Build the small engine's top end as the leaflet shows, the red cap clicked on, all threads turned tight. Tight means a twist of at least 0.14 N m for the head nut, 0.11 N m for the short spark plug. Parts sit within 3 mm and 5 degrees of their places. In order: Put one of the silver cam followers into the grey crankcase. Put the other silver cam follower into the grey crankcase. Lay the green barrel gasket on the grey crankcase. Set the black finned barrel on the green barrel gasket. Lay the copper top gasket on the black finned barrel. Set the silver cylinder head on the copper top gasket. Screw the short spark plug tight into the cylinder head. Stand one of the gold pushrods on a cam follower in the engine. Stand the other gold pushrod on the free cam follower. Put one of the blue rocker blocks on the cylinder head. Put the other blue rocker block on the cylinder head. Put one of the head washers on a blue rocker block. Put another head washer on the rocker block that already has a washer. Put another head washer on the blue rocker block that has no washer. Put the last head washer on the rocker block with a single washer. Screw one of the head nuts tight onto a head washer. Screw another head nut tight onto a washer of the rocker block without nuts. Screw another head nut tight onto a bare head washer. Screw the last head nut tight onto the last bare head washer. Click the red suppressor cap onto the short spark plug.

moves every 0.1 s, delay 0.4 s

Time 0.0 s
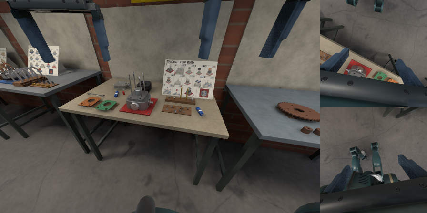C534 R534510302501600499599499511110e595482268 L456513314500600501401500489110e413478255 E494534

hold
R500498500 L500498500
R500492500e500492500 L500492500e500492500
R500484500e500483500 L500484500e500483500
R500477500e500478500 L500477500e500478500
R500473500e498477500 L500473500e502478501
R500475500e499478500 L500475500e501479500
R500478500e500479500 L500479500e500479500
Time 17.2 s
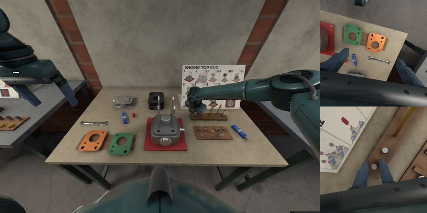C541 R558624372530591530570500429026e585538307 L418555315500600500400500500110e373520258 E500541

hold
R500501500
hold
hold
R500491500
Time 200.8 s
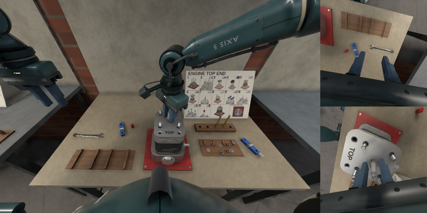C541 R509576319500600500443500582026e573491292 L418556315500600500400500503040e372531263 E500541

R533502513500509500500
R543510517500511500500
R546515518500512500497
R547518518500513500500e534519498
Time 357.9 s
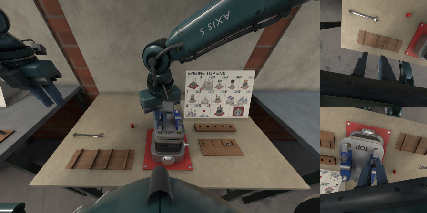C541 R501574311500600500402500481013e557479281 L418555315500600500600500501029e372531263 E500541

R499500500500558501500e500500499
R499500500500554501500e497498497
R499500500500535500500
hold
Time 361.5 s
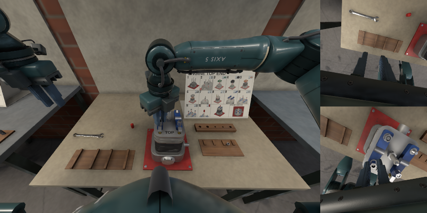C541 R501574311500600500585500553014e576516306 L418556315500600500600500501029e372531263 E500541

R500500500500559500500
R500500500500559500500e497484493
R500500500500559501500
R499500500500560501500
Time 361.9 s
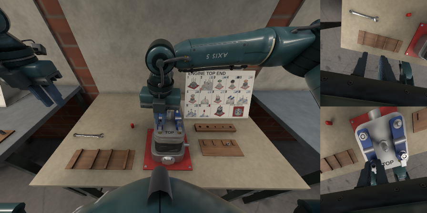C541 R501575311500600500595500470013e575511304 L418556315500600500600500501029e372531263 E500541

R499500501500559501500e496484492
R499500501500559501500
R499499501500559501500
R499499501500559501500e493482490
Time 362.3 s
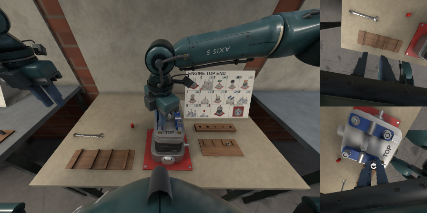C541 R501574311500600500527500404013e574505301 L418556315500600500600500501029e372531263 E500541

R499499501500559501500
R499499501501559501500
R499499501500559500500e489481487
R499499501500559500500
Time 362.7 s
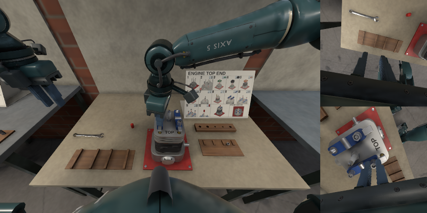C541 R501574311500600500454500411013e571497297 L418555315500600500600500501029e372531263 E500541

R499499501500559501500
R499499501501559501500
R499499501501559500500e482480481
R499499501500559500500
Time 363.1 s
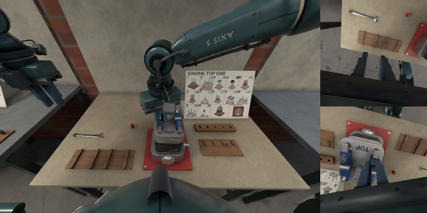C541 R501575311500600499402500479013e567490292 L418556315500600500600500501029e372531263 E500541

R499499501500559501500
R499499501500555501500
R499499501500535500500
R499499501500513500500
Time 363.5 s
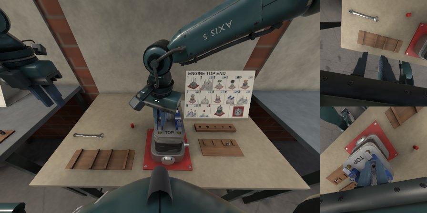C541 R501575311500600500421500561013e560482285 L418556315500600500600500501029e372531263 E500541

hold
hold
R500499501501475500510
R500499501501451500509
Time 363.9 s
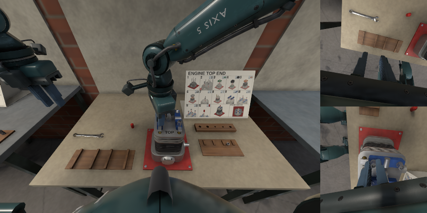C541 R501575311500600500473500596013e555478280 L418555315500600500600500501029e372531263 E500541

R500500500500441500500
R500501499500440499500
R500500500501441499500
R500500500501441500500e514516515
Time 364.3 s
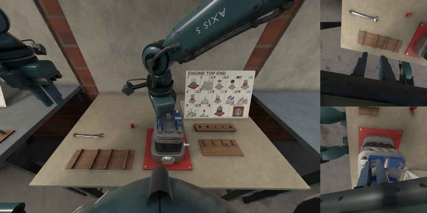C541 R501574311500600500443500582022e559481283 L418556315500600500600500501029e372531263 E500541

R501500500500441500500
R501500500500441499500
R500501501500441499500
R500501500500441499500
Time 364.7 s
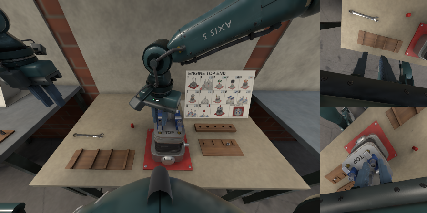C541 R501574311500600500402500519022e566488291 L418556315500600500600500501029e372531263 E500541

R500500500500441499500e507516509
R500500500500441500500
R500500500500441500500
R500500500501441500500
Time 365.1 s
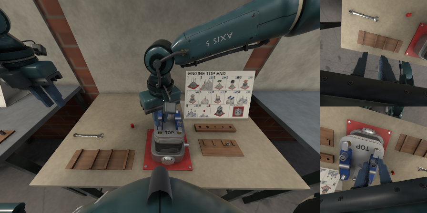C541 R501575311500600500422500437022e571497297 L418556315500600500600500501029e372531263 E500541

R500500500501441499500e504513507
R500500500500441499500
R500500499500441499500
R501501500500441500500e504513505
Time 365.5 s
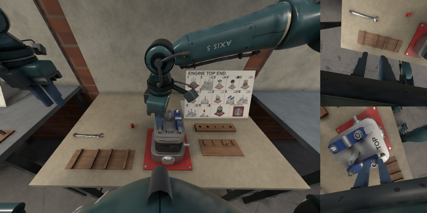C541 R501574311500600500498500400022e574504301 L418555315500600500600500501029e372531263 E500541

R500501500500441500500
R500500500500441499500
R500500500500441499500
R500500500500441499500e501511504
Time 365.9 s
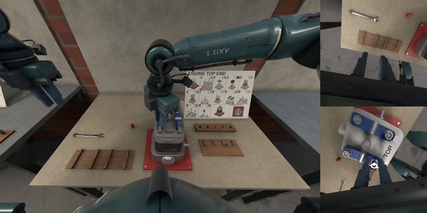C541 R501575311500600500575500434022e575510303 L418556315500600500600500501029e372531263 E500541

R500500500500441500500
R500500500500449500479
R500501500500489500500
R500501500500533500500e499491497
